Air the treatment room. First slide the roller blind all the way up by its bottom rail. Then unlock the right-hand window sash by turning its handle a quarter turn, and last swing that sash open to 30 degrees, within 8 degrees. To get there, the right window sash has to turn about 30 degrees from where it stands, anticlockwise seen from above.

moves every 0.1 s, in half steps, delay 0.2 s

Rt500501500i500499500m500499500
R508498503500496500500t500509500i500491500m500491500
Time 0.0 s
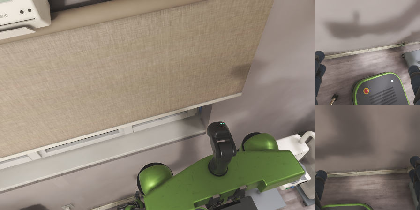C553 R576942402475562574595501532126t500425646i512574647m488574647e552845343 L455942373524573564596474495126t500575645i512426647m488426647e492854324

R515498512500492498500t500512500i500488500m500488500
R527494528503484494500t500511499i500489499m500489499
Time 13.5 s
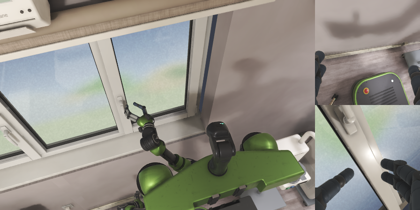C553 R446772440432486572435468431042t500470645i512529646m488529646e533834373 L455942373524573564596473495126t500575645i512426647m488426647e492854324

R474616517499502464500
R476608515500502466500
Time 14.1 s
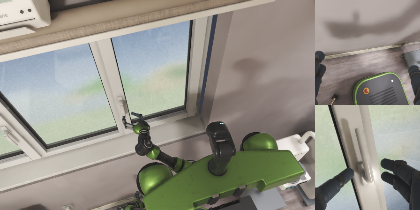C553 R438805445432510573427491433042t500470645i512529646m488529646e538837373 L455942373524573564596473495126t500575645i512426647m488426647e492854324

hold
hold
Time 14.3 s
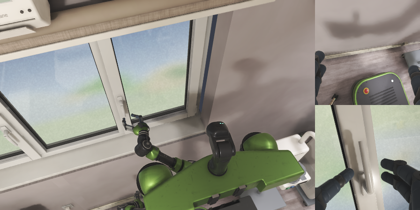C553 R438808445433512573426494433042t500470645i512529646m488529646e538838373 L455942373524573564596473495126t500575645i512426647m488426647e492854324

R502498498
hold
R502498500t500504500i500496500m500496500
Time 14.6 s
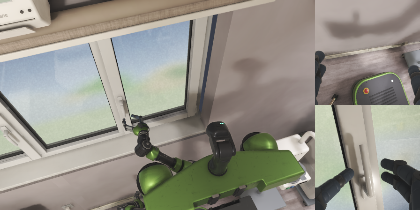C553 R438809445433513573426494433042t500470645i512529646m488529646e538838373 L455942373524573564596473495126t500575645i512426647m488426647e492854324

R495496511
R485496526t500504500i500495500m500496500
R472498543t500504500i500496500m500496500
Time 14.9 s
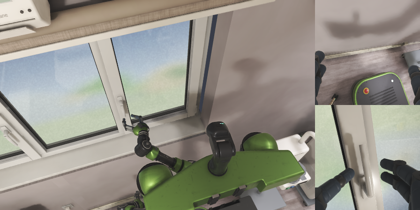C553 R437809446433513573426494433037t500473645i512526646m488526646e537837373 L455942373524573564596473495126t500575645i512426647m488426647e492854324

R465500554t500504500i500496500m500496500
R465502552t500504500i500496500m500496500
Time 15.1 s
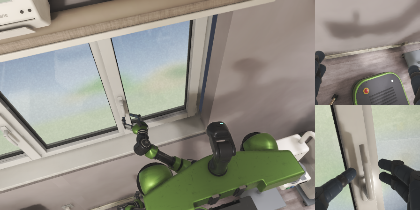C553 R436808448432513573426494433033t500474645i512524646m488525646e537837374 L455942373524573564596474495126t500575645i512426647m488426647e492854324

R472500543500500498500t500504500i500496500m500496500
R486500532502500496500t500504500i500496500m500496500
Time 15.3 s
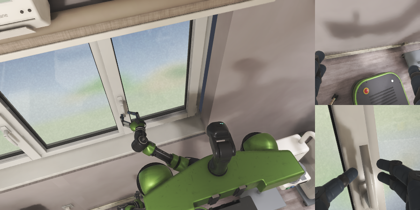C553 R432809454433513573426494433028t500477645i512522646m488522646e534834376 L455942373524573564596473495126t500575645i512426647m488426647e492854324

R497500524503500492500t500504500i500496500m500496500
R510498515506500485500t500504500i500496500m500496500
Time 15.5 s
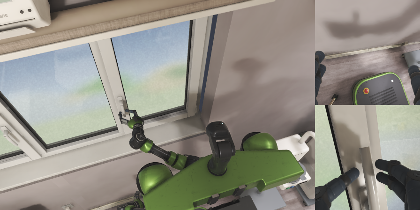C553 R429809458433513573426494433024t500479645i512520646m488520646e531831378 L455942373524573564596473495126t500575645i512426647m488426647e492854324

R519496508507500475500t500504500i500496500m500496500
R527494508510500467500t500504500i500499500m500496500
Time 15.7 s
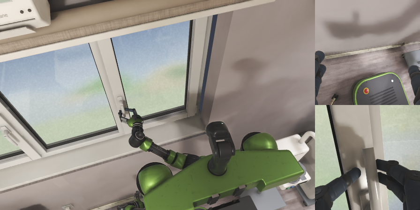C553 R429809460433514573426497433019t500482645i512517646m488518646e530830380 L455942373524573564596473495126t500575645i512426647m488426647e492854324

R533492508513502461500t500504500i500498499m500501500
R539490511514502457500t500504501
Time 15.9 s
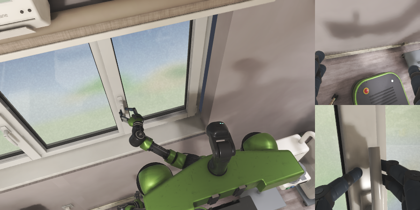C553 R430809461434518573426505433017t500484645i512520648m488516647e530830380 L455942373524573564596473495126t500575645i512426647m488426647e492854324

R543488512514502455500t500501499i500490497m500495498
R547486512514502453500t500510495i500479494m500485496
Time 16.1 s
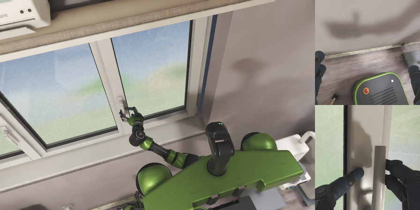C553 R431808461437522574428517433020t500486645i512527649m488520648e530830380 L454942373524573564596473495126t500575645i512426647m488426647e492854324

R551484513514500453500t500519489i500469490m500476492
R549480512514500455500t500524485i500463486m500471488
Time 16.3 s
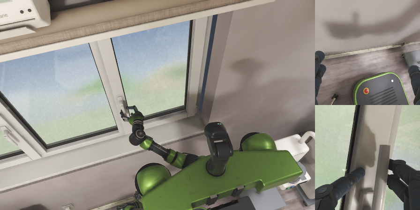C553 R433808462440528575431529434021t500488645i512530649m488521647e530830381 L454942373524573564596473495126t500575645i512426647m488426647e492854324

R545476512516500456500t500516490i500469487
R537472509516500456500t500513492i500472488 L502498498
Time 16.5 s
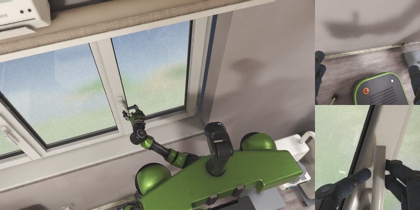C553 R436807463445533576436542435000t500500639i512521647m488514646e531831381 L455942373524573564596473495126t500575645i512426647m488426647e493854324

R538468505516500456500t500512493i500474489
R538464503516500456500t500511494i500476490m500482492
